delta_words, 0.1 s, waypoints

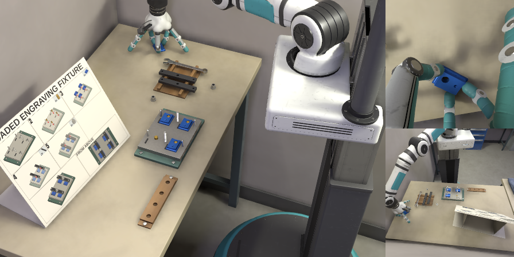R -117 1348 1831, -1 100 0, 0 0 100, 39, tips 0 -27 146, 105 -34 136, 17 23 146, -16 21 146, -104 -34 137. Base. Camera 1364, 1 70 72, 100 -1 0

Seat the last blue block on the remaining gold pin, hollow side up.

R right 0 tipnear 1 close 14t500504498i495502504m498497499r503497499l504502503 B500501500
